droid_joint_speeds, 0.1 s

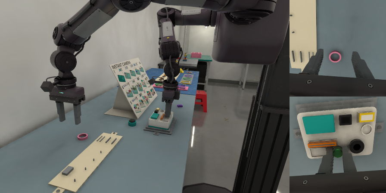R joints 91 4 -123 111 -59 -11 14, 294 4 62, 1 0 -100, 0 -100 0, 16. L joints 93 29 -124 58 -62 19 33, 603 288 108, 0 0 -100, 100 0 0, 56. Torso joints 751. Base. Camera 178 774 391, 27 -91 -31, -95 -30 3

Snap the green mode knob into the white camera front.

[0.00, 0.00, 0.00, 0.00, 0.00, 0.00, 0.00, 1.00, 0.00, 0.00, 0.00, 0.00, 0.00, 0.00, 0.00, 0.49, 0.000, 0.000, 0.000, 0.00]
